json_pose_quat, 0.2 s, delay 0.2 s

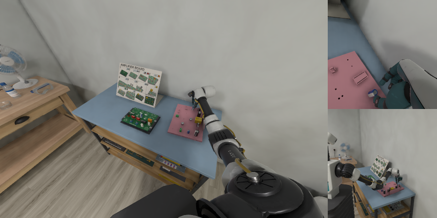R 568 -550 66, 0 0 -100, 94 -34 0, 13, tips 15 27 124, 15 67 126, 7 43 74, -10 40 66, -21 39 60. Base. Head -26 41. Camera 85 -42 636, 65 -32 -68, -43 -90 1
{"arm": {"position": [0.568, -0.550, 0.066], "rotation": [0.002, -0.820, -0.572, 0.000], "gripper": 0.013, "thumb": [0.015, 0.027, 0.124], "index": [0.015, 0.067, 0.126], "middle": [0.007, 0.043, 0.074], "ring": [-0.010, 0.040, 0.066], "little": [-0.021, 0.039, 0.060]}, "base": [0.000, 0.000, 0.000], "head": [-0.450, 0.720]}

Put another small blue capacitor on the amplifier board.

{"arm": {"position": [0.568, -0.550, 0.052], "gripper": 0.014, "thumb": [0.015, 0.026, 0.124], "middle": [0.007, 0.044, 0.073], "little": [-0.021, 0.039, 0.059]}, "head": [-0.448, 0.721]}
